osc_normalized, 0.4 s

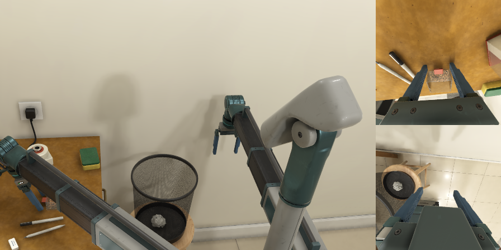R 793 -169 753, 0 0 -100, 0 -100 0, 80. L 563 545 767, -3 -35 -94, 100 -9 0, 58. Camera -563 353 1917, 78 -20 -59, -18 -98 10

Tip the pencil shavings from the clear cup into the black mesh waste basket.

[0.000, 0.000, 0.000, 0.000, 0.000, 0.000, -1.00, -0.006, -0.050, 0.004, 0.012, 0.003, -0.014, 0.15]
